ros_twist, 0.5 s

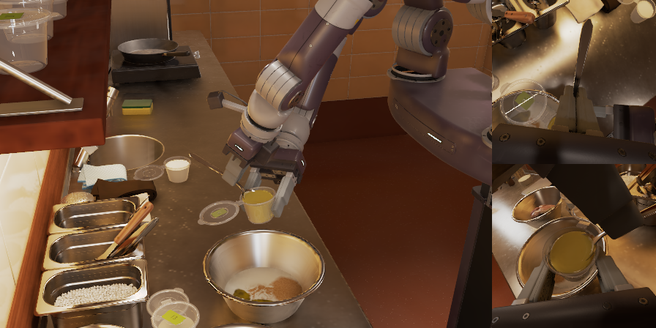R 491 73 144, 52 70 -49, 76 -64 -11, 56. L 538 42 198, 29 -38 -88, -69 -71 8, 6. Camera 697 916 676, -18 -87 -46, -98 21 0

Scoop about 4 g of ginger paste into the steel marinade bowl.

right_twist: {linear: {x: 0.001, y: -0.001, z: 0.000}, angular: {x: 0.00, y: 0.01, z: 0.00}}
right_gripper: {position: 0.049}
left_twist: {linear: {x: 0.026, y: -0.019, z: 0.005}, angular: {x: 0.53, y: 0.57, z: 0.03}}
left_gripper: {position: 0.000}
